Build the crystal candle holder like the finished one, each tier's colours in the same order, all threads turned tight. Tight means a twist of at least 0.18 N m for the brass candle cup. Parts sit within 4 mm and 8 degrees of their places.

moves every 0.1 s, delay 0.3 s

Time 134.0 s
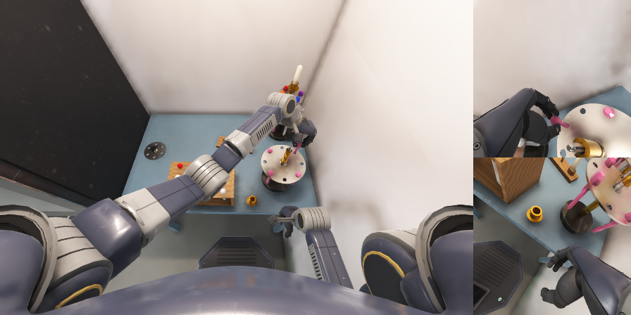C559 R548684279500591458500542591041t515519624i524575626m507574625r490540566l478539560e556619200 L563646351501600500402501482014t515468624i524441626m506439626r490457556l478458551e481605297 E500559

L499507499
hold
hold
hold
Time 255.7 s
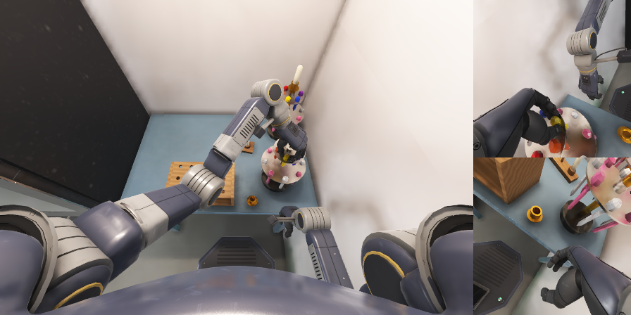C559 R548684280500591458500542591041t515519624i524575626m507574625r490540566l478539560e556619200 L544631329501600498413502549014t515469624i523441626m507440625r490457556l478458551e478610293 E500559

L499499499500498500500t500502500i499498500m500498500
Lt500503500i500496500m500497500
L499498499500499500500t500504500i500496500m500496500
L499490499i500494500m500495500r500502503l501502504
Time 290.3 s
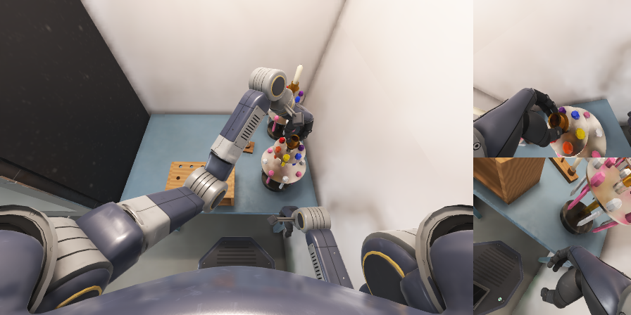C559 R548684280500591458500542591041t515519624i524575626m507574625r490540566l478539560e556619201 L549619340504599487406500465024t515474625i524434625m506435626r490457556l478458551e480611292 E500559

hold
L500501499
hold
L501500499
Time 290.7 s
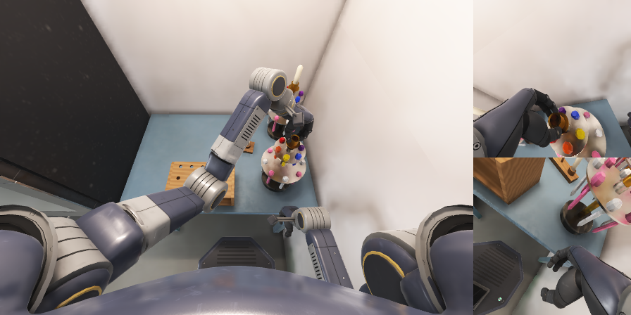C559 R548684280500591458500542591041t515519624i524575626m507574625r490540566l478539560e556619201 L549619340504599487406500465025t515474625i524435625m506435626r490457556l478458551e480611291 E500559

hold
L501500498
L500500498
hold
L500501499
hold
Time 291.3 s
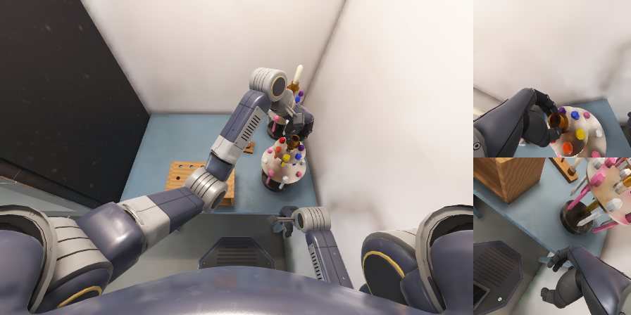C559 R548684280500591458500542591041t515519624i524575626m507574625r490540566l478539560e556619201 L549619340504599488406500465024t514474625i524435625m506435626r490457556l478458551e480611291 E500559

L501500497
L501499498
L500500499t502485496i499506498m500504498
hold
L500501499
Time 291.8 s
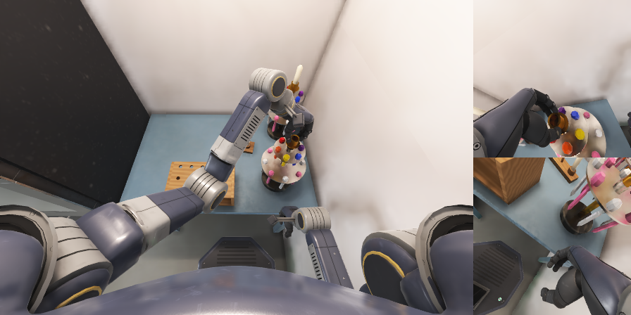C559 R548684280500591458500542591041t515519624i524575626m507574625r490540566l478539560e556619201 L549619340504599488406500465024t513474625i524435625m506434626r490457556l478458551e480611291 E500559

hold
L500501498
L501500497t503486497
L501499498
L500500499
hold
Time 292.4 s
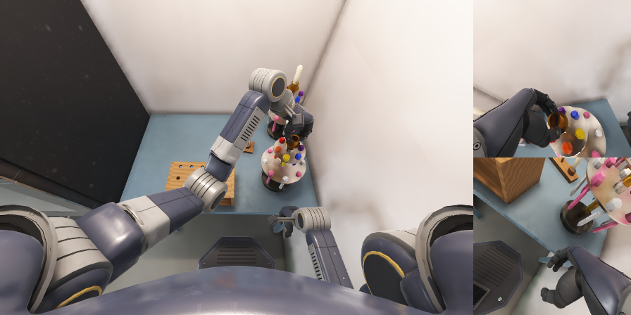C559 R548684280500591458500542591041t515519624i524575626m507574625r490540566l478539560e556619201 L549619340504599488406500465024t514473624i524434625m506434625r490457556l478458551e480611291 E500559

L500501498
L500502498
L500501498
L500500497
hold
L499500498
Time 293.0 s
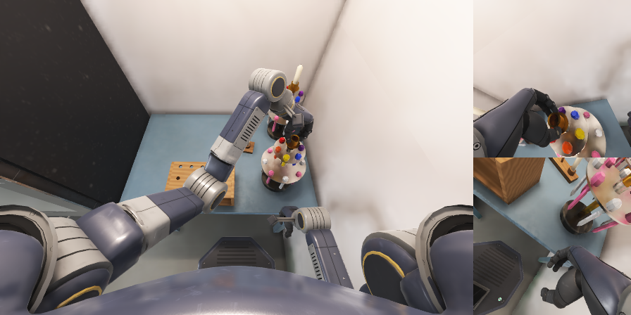C559 R548684279500591458500542591041t515519624i524575626m507574625r490540566l478539560e556619200 L549619340504599488406500465024t514473625i524434625m506434625r490457556l478458551e480611291 E500559

L499501498
hold
Lt504486497i498507498
L499500497
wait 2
L500501498
hold
L499502499
L499502498
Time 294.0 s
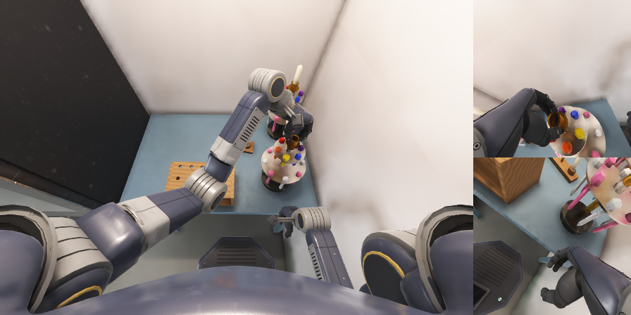C559 R548684279500591458500542591041t515519624i524575626m507574625r490540566l478539560e556619200 L548619339504599488406500465024t514472625i524433625m506433625r490457556l478458551e480611291 E500559

L499500497
L499500498
hold
L499501498
